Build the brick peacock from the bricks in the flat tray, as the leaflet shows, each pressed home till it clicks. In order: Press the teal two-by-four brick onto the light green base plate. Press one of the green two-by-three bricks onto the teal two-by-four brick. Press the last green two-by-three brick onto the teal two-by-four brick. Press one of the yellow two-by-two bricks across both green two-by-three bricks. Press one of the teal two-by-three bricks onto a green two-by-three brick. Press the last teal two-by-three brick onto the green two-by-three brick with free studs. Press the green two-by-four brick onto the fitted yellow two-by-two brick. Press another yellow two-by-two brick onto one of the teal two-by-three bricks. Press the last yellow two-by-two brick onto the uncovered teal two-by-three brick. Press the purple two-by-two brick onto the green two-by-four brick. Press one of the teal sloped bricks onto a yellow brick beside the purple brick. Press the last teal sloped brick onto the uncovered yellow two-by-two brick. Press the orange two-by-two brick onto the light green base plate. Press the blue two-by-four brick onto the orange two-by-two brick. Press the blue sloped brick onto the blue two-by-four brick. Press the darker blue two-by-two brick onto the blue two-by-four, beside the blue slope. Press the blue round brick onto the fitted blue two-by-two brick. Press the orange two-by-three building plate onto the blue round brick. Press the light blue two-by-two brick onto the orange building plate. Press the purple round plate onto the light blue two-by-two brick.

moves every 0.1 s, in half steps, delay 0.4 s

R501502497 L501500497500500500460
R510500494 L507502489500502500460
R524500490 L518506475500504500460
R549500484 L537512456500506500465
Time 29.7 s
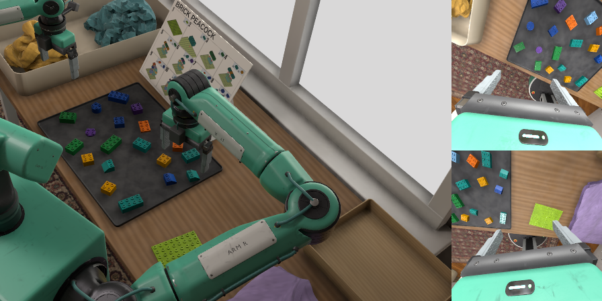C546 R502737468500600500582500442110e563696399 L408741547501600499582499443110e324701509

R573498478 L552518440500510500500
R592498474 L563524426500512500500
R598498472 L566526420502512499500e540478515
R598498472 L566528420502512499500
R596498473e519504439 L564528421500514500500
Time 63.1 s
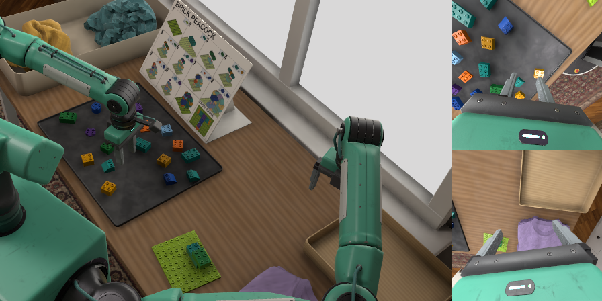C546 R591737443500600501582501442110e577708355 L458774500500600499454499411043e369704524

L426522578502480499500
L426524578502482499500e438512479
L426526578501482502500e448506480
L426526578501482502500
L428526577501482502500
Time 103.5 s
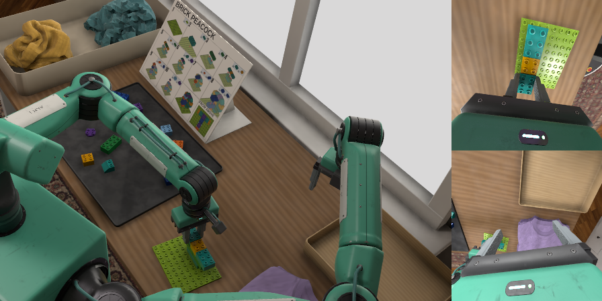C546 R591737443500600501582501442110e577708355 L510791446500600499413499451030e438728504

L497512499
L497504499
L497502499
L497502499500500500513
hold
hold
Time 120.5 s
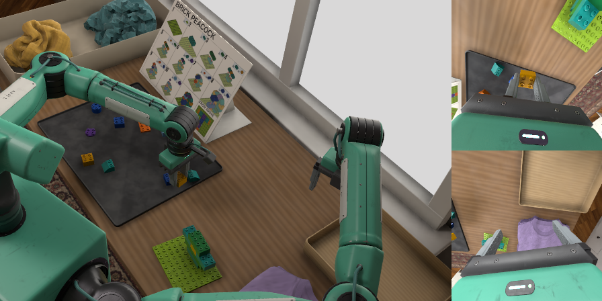C546 R592737443500600501582501442110e577707354 L499781484500600500433500426030e412726519

L536492402499518498500
L536496402499518498500
L536498402499516498500
L534504406500514500500
L530510416500514500500
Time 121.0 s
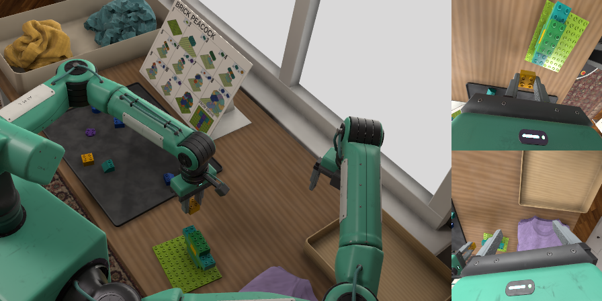C546 R592737443500600501582501442110e577707354 L509777458500600500423500437030e431723509

L520518441
L511520468
L503514486499500498500
hold
L499502498
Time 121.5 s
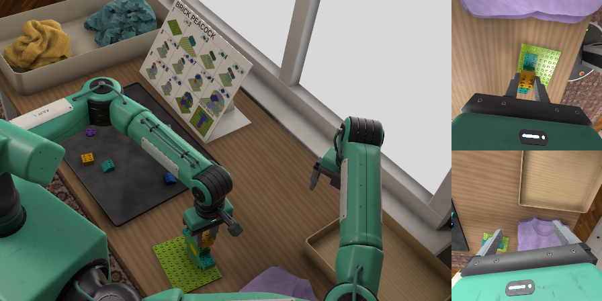C546 R592737443500600501582501442110e577707355 L518777432500600500414499449030e448724494

hold
hold
hold
hold
hold
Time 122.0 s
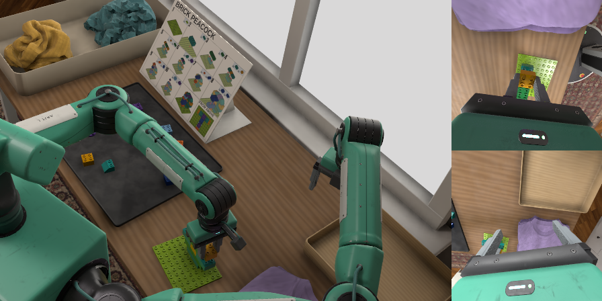C546 R591737443500600501582501442110e576707355 L520780428500600499413500450030e451726491

hold
L497506499e500490500
L497512499501500502500
L497518499
L497524499
L497522502
L495516503
L497512502
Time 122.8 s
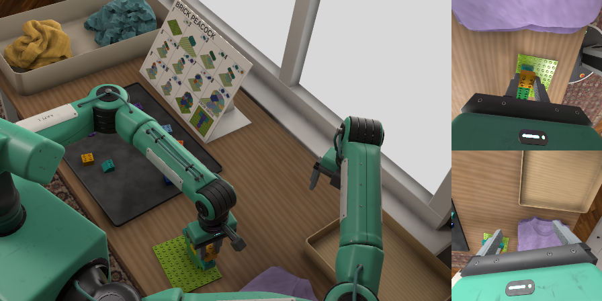C546 R592737443500600501582501442110e577707355 L520781428500600500413499450030e451725491

L497512499
L497512499
L497514499
L497520499
L497522499
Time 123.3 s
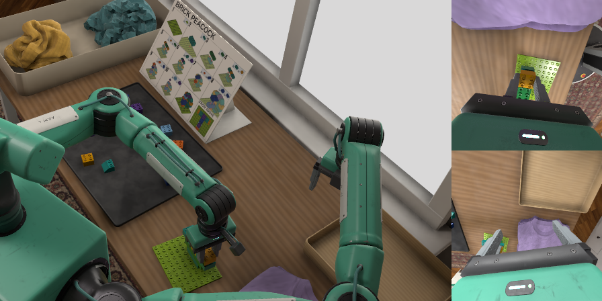C546 R592737443500600501582501442110e577707355 L520786428499600500413499450030e451728491

L497522499
hold
hold
L497512499
L497504499
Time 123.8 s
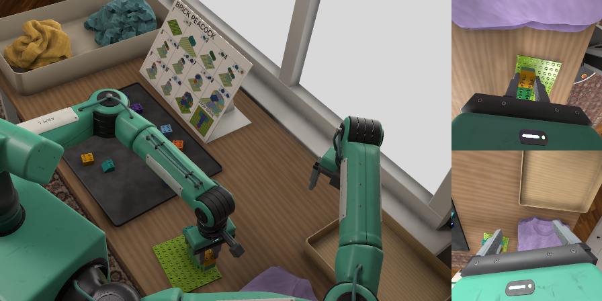C546 R591737443500600501582501442110e577707355 L520787428500600500413500450030e451729491

L497502499
L497502499500500500513
hold
hold
hold
L497498499
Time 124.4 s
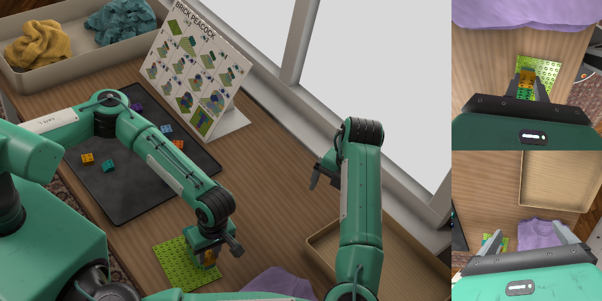C546 R592737443499600501582501442110e577707355 L520787428499600500413499450030e451729491

L496482500
L491464505
L474448523499502498500
L452444544
L432458561500502500500e441470560
L421480570500504500500e425478565
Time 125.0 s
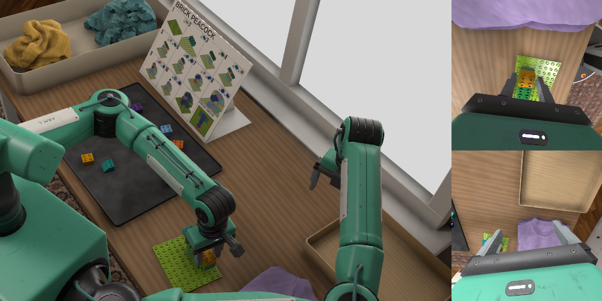C546 R592737443500600501582501442110e577707355 L520786428499600500413499450043e451728491

L419494574500504500500
L417502575
L417506575501504502500
L417510575
L417512575500504500500
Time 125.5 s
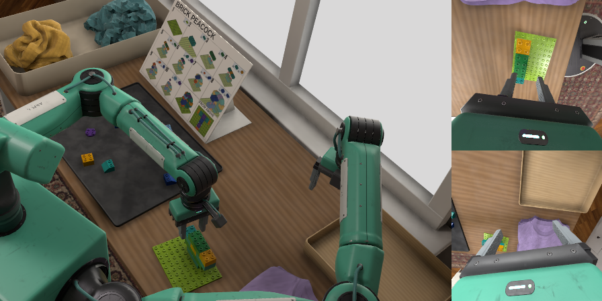C546 R591737443500600501582501442110e577707355 L507774441500600500412500452043e438722504

L417514575500504500500e394496542
L419516574
L419516574501504502500
L418518572
L416520573501504502500
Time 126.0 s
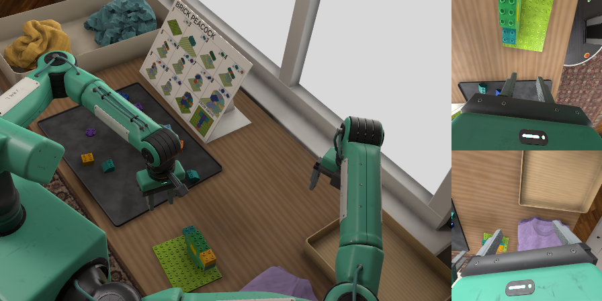C546 R592737443499600501582501442110e577707354 L485776461500600500411500455043e412724519

L417522575
L419522574500502500500
L419522574500504500500e392494492
L418524572
L419526571500504500500
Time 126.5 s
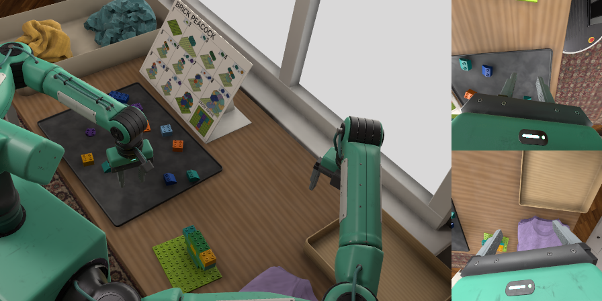C546 R591737443500600501582501442110e577707354 L464780481500600500409500458043e382726526

L418528572
L423530569501504502500
L432532561
L454534543
L474528523
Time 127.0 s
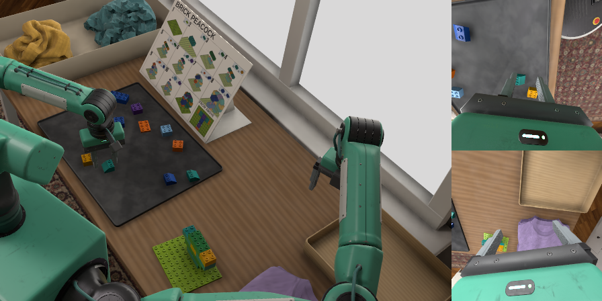C546 R591737443500600501582501442110e577708354 L443786501501600499408500461043e352727523

L489518509
hold
hold
L499502498
hold
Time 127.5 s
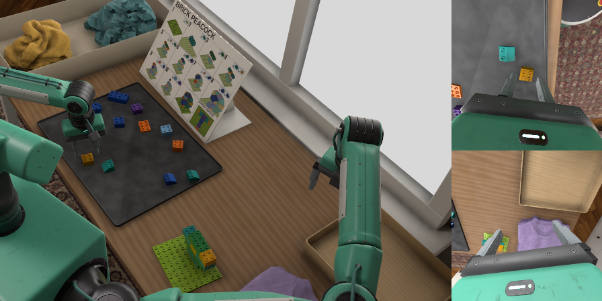C546 R591737443500600501582501442110e577708354 L428794515500600499407500462043e335730517

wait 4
L501502497
hold
hold
hold
L500516500
L503532501500498500500e512500504
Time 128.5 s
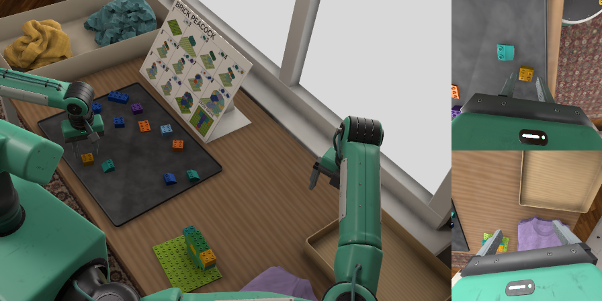C546 R591737443500600501582501442110e577708355 L428795516500600500407500462043e335730517

L503536501
L500532500
L498522497
hold
L497502499
L498502501500500500460
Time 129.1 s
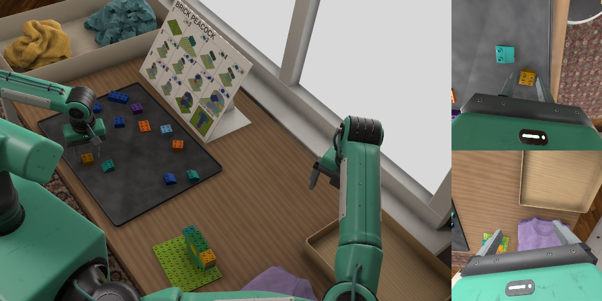C546 R591737443500600501582501442110e577707354 L429800516500600500408500461043e336731518

L500502500500500500460
L499502498500500500469
hold
L499498498
L502484496
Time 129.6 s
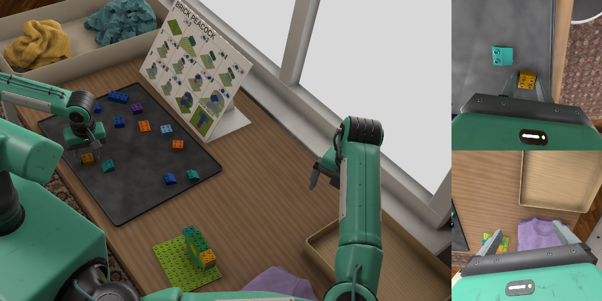C546 R591737443500600501582501442110e577707354 L428802516500600500408500461031e336732518

L509464492
L526444477
L544434461500498500500
L562438448500496500500
L571448440499496498500e584478526
L578458436499496498500e597478525
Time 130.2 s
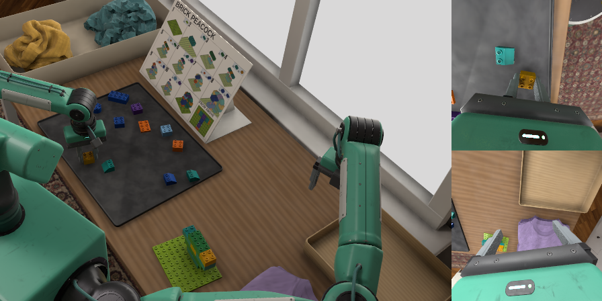C546 R591737443500600501582501442110e577707354 L429798515500600500408500461030e337731518

L580466432500496500500e605482522
L582474431500496500500e611486516
L582476431499496498500e611484509
L582480431501496497500
L582486431499496498500
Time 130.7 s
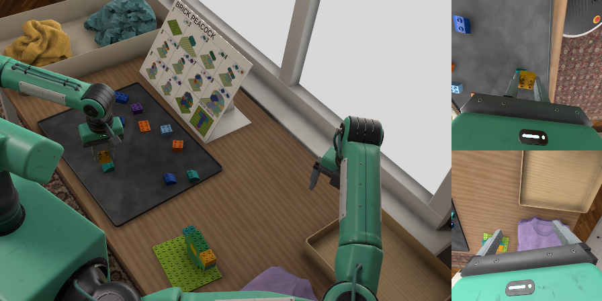C546 R591737443500600501582501442110e577707354 L446783501500600500409500459030e355726524

L584488430499496498500
L584492430
L584494430502496499500
L582498431e608490469
L582502431499496498500e605492464
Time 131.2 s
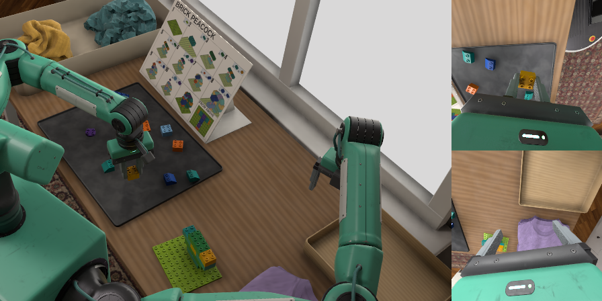C546 R591737443500600501582501442110e577707354 L468777483500600500411500455030e385724525

L582504431499496498500e600496457
L578512433499496498500e594500454
L571516440501496497500
L550520455
L526522474
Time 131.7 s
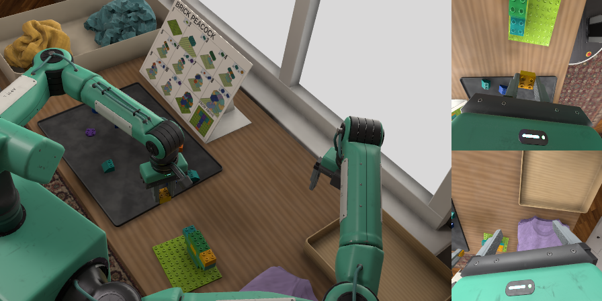C546 R592737443500600501582501442110e577707354 L491775463500600500412500452030e415723518

L510516489
hold
L499502498
hold
hold
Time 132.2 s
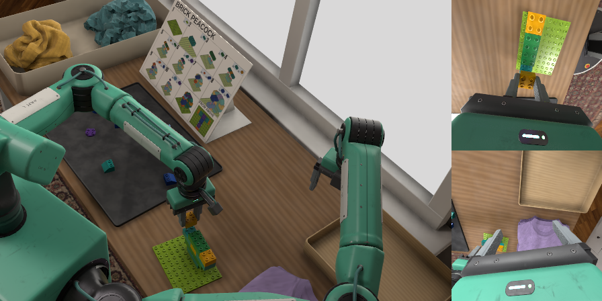C546 R592737443500600501582501442110e577707355 L507779450500600500413500450030e433725507

hold
hold
hold
L497500502
hold
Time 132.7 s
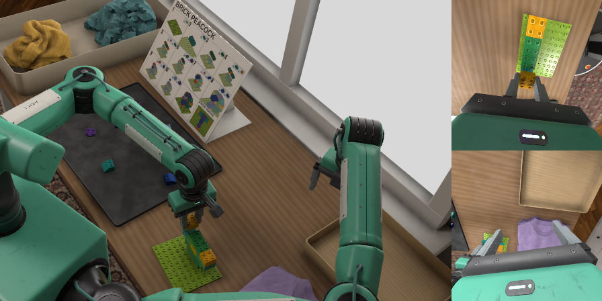C546 R592737443500600501582501442110e577707354 L508780449501600500413501450030e434725507

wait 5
L499506498499500503500
L499514498
L499522498
L499524498
L499522498
L498516497
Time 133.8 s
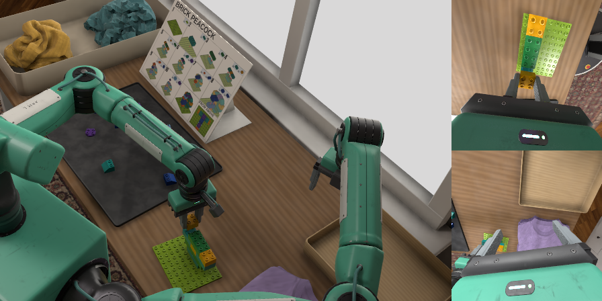C546 R591737443500600501582501442110e577707354 L508780449500600500413500450030e434725507

L498512497
L499512498
L497514499
L497516499
L497522499
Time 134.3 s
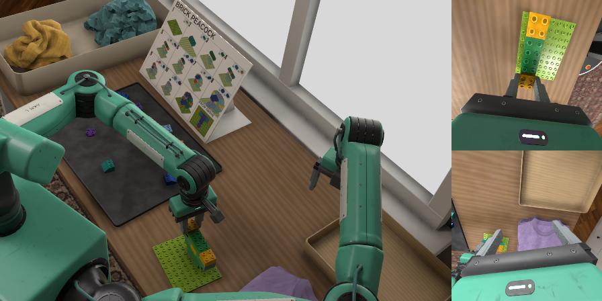C546 R592737443500600501582501442110e577707354 L508785449499600500413499450030e435728506

L497528499
L497528499
hold
hold
hold
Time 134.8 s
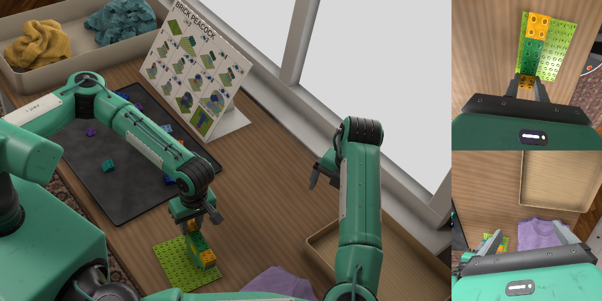C546 R591737443500600501582501442110e577707355 L508786449500600500413501450030e435729506

L497512499
L497504499
L497502499
L497502499500500500513
hold
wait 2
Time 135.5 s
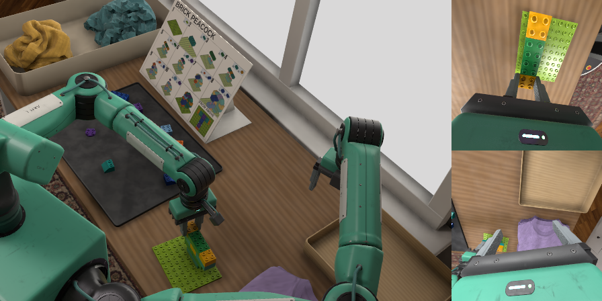C546 R592737443500600501582501442110e577707355 L508787449499600500413499450030e435730506

L498498501
L498482501
L498460501
L495434508e498454504
Re499492506 L488416519e487442510
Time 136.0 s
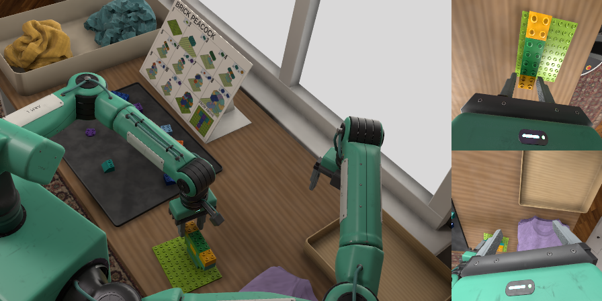C546 R592737443500600501582501442110e577707354 L508787449499600500413499450043e435730506

Re500502507 L480418543500502500500
L468430567
L462452587500502500500
L458474596
L456488600
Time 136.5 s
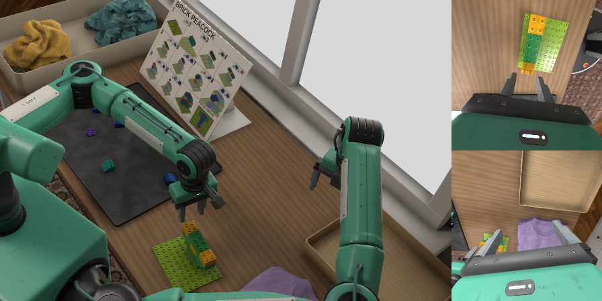C546 R592737443500600501582501442110e577707354 L507772452499600500413499450043e433722507

L456498600500502500500
L454506601e430498527
L454510601
L454512601
L455516598503502501500
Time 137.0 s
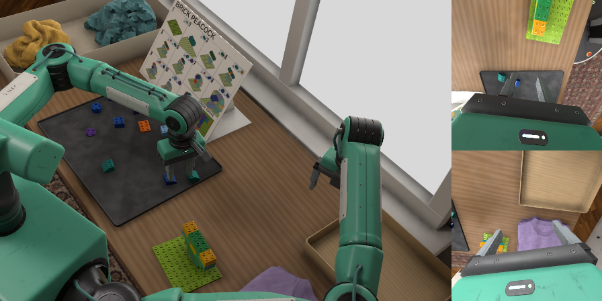C546 R591737443500600501582501442110e577708355 L497762477500600499412499452043e416717517

L456520600
L456522600500502500500
L455524598e446504508
L455526598500502500500e457502506
L455526598e460504504
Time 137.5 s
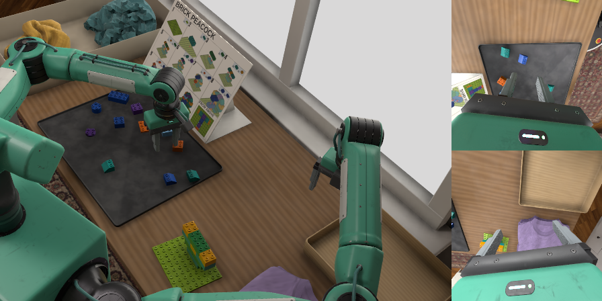C546 R591737443500600501582501442110e577708354 L486765504500600500412500453043e397719524

L457528597
L456534596502502499500
L458532596
L457534597500502500500
L457536595
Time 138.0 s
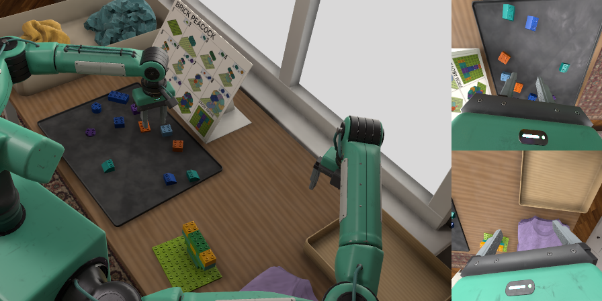C546 R591737443500600501582501442110e577707354 L475771531500600499411500454043e383722526

L458538592e494506499
L460542591503502501500
L463550584
L467554572
L479548546
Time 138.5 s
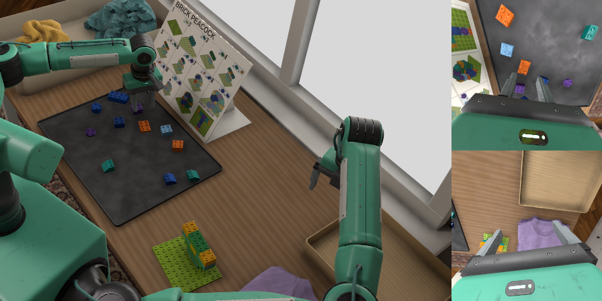C546 R591737443500600501582501442110e577708354 L465780557500600499410500456043e376727526

L490538518
L498522504
L499510498
hold
hold
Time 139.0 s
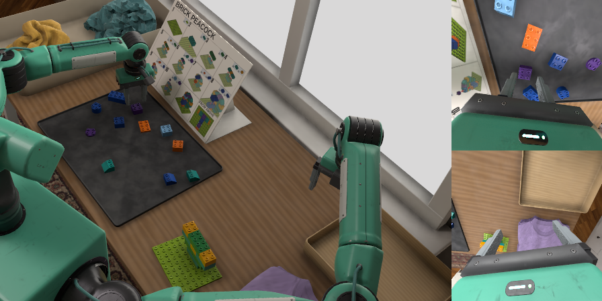C546 R591737443500600501582501442110e577707354 L457793576500600499410500457043e378731526

hold
hold
hold
L499500498
L501500497
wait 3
L501514502
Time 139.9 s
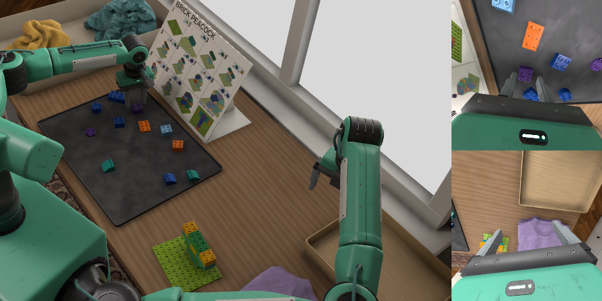C546 R591737443500600501582501442110e577707354 L457795576500600500410500456043e378733525

L504530502
L503536501
L498530501500498500500
L497520499
hold
L499502498
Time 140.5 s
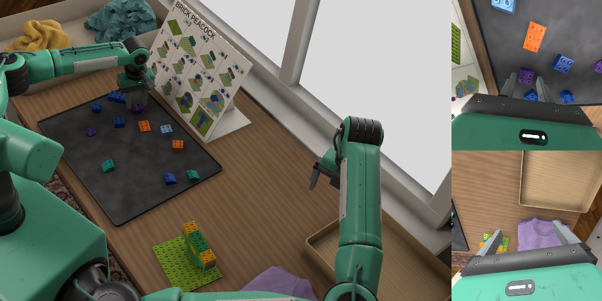C546 R591737443500600501582501442110e577707354 L458798576500600500410500457043e379734525

L499500498500500500460
L499502498500500500460
L499502498500500500469
hold
L499498498
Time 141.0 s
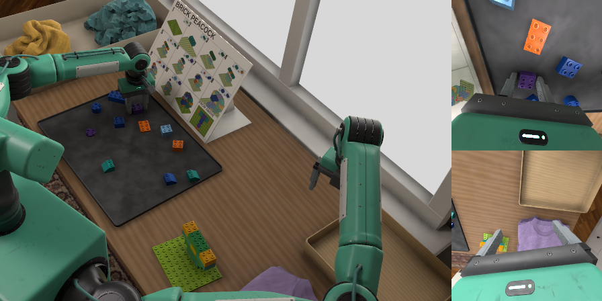C546 R591737443500600501582501442110e577707354 L458802576500600500410500456043e380736525

L501488490e501484502
L507474477
L518464453
L528462431
L535464415499498498500
L538468409499498498500e501480502
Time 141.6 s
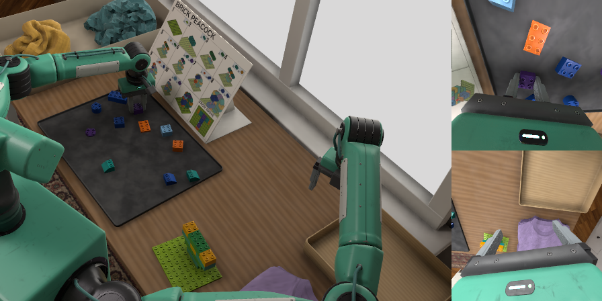C546 R591737443500600501582501442110e577708354 L458801575500600500410500456030e380735525

L537474404
L537476404
L539478403500498500500
L538480406
L540482405499498498500
